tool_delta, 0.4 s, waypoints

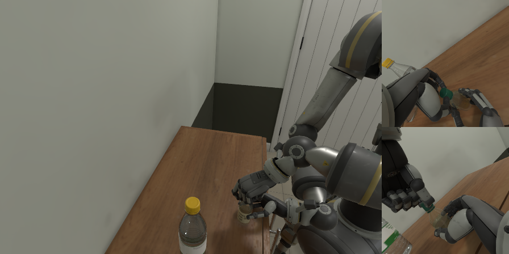R 154 536 413, -93 18 -32, -33 -4 94, 30, tips 13 18 104, 19 60 106, 3 60 105, -9 59 102, -22 52 91. L 152 491 409, 0 100 0, 100 0 4, 6, tips 11 -26 91, 15 -53 92, 5 -37 53, -9 -35 47, -18 -35 43. Camera 581, 0 52 85, 100 1 0

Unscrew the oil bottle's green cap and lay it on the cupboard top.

R494500500500499500485t503551469i498467484m501482492r500492498l500499500 L499499501500499482494t508472478i506528476m500500500r500500500l501501500
